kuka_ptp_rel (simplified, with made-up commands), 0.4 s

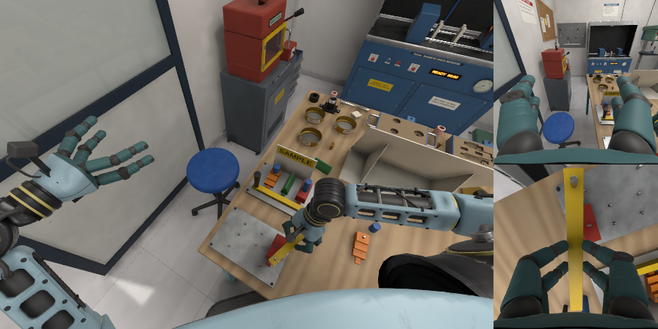R joints 15 69 -58 131 55 -70 33, 264 -208 122, -7 16 -98, 91 41 0, 15, tips 19 -16 129, 19 15 130, -19 15 130, -19 -16 130. L joints -5 -8 20 143 -116 78 -134, 448 158 450, 73 -68 -7, -68 -73 -2, 112, tips 19 66 131, 19 -66 131, -19 -66 131, -19 66 131. Torso joints 909. Base. Camera 123 -19 749, 57 -14 -81, -24 -97 0

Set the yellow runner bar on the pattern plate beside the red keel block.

R: PTP_REL {A1 -1.01, A2 -7.91, A3 -0.71, A4 -0.06, A5 -7.79, A6 -3.94, A7 20.69}
R: GRIP(0.5)
